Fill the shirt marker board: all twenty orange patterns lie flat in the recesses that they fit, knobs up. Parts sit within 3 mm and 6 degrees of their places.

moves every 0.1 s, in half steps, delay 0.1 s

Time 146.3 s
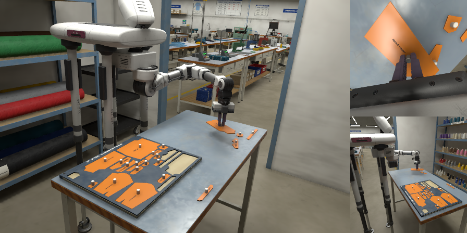C521 R567638580501600500600499497011e531580663

R425498394499540502500
R425498394499540502500
R425500394499538502500
R425500394500538500500e553504406
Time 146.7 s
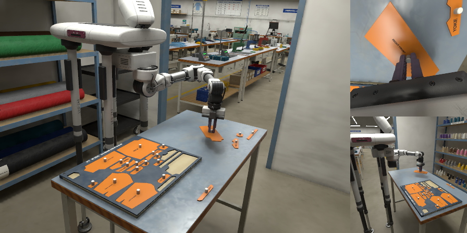C521 R548638554501600500593499464011e542579647

R426500395500540500500
R425500394499540502500
R425500394497540500500
R425502394498540499500
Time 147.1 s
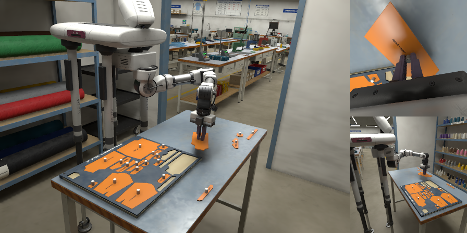C521 R534639533500600499580499441011e552580622

R426504395500538500500
R428508397500538500500
R433512406498536499500
R449518430497526500500
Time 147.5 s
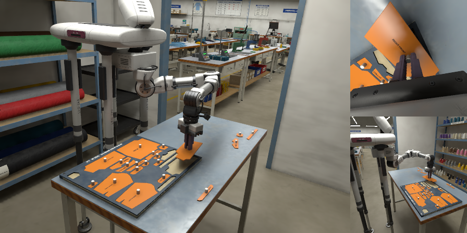C521 R518640511501600500560499420011e553580594

R468526457499516502500
R487534481
R497538495
R500528500
